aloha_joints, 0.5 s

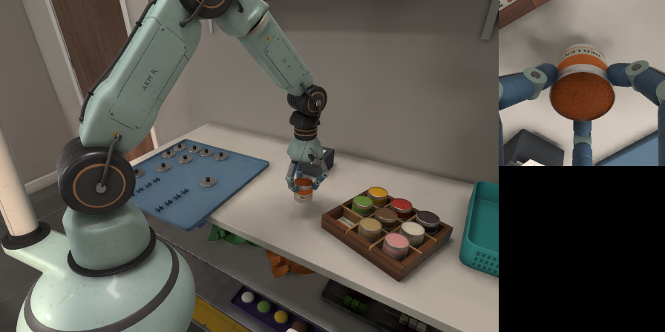R joints 33 31 106 6 38 -132, 406 -264 118, 1 0 -100, -8 100 0, 47, tips 0 -30 146, 26 16 146, -28 17 146. Torso joints 307. Base. Camera -316 -475 605, 77 41 -49, 44 -90 -6
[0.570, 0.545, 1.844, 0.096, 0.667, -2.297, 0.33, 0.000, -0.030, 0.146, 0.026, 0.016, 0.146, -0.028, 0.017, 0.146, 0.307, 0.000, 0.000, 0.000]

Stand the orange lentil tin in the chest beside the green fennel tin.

[0.750, 0.674, 1.624, 0.091, 0.765, -2.457, 0.23, 0.000, -0.002, 0.132, -0.009, -0.003, 0.124, 0.008, -0.005, 0.124, 0.307, 0.000, 0.000, 0.000]
